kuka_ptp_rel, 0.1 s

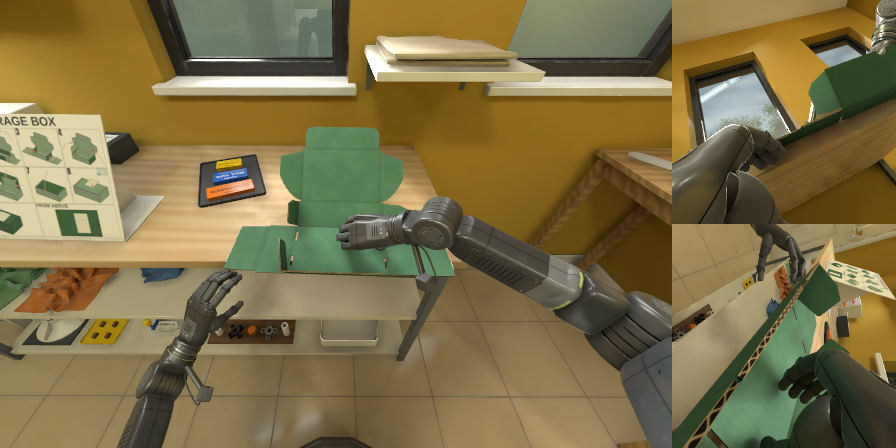R joints 69 39 -65 104 66 -50 -45, 562 -61 819, 58 4 -81, -3 100 2, 51, tips 15 14 124, 21 80 125, 4 80 125, -12 80 122, -28 82 109. L joints -2 13 11 89 145 -51 -125, 479 244 733, 84 -48 -24, -20 12 -97, 79, tips 15 1 125, 21 -94 126, 4 -94 125, -12 -95 122, -28 -95 107. Torso joints 189. Base. Head 0 35. Camera 156 1 1276, 72 0 -69, 0 -100 0

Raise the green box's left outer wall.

R: PTP_REL {A1 0.06, A2 0.00, A3 0.02, A4 0.04, A5 0.01, A6 -0.06, A7 0.04}
R: GRIP(50.3)
L: PTP_REL {A1 0.05, A2 1.86, A3 0.03, A4 2.48, A5 -2.52, A6 1.69, A7 4.77}
L: GRIP(79.5)
